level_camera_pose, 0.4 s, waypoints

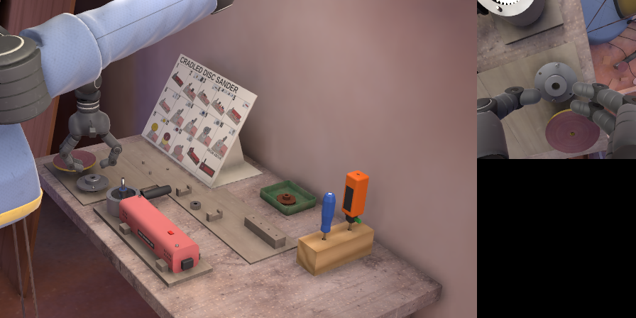R -369 959 1824, 1 100 0, -97 1 -24, 45, tips 0 -35 159, 15 33 160, -15 33 160. Base. Camera 1026, 2 45 89, 100 -5 0
R408740706501600500403501476045t500500500i500500500m500500500 B500500500

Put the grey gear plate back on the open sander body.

R409750706500600500402500480045t500500501
